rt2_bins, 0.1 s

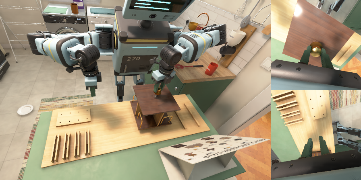R 402 -338 260, 1 0 -100, -100 1 -1, 22. L 437 5 274, -1 0 -100, -25 97 0, 31. Base. Camera 880 -309 749, -66 27 -70, 25 96 13

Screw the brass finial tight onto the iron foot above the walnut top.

0 128 128 128 128 128 128 205 128 128 123 128 128 131 205 128 128 128
